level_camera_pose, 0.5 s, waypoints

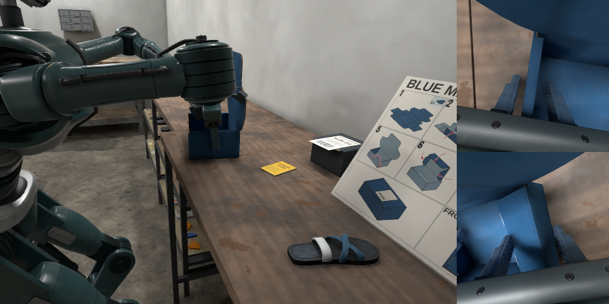R -32 282 813, 10 96 25, 11 24 -96, 60. L -42 316 1013, 42 90 9, 8 6 -99, 38. Base. Camera 339, 1 37 93, 100 -2 0
R492570453510596525511524404060 L489579503542590509508506401038 B500500500

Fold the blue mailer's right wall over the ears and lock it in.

R495576451546589496511490401030 L489582504544589509508506401038
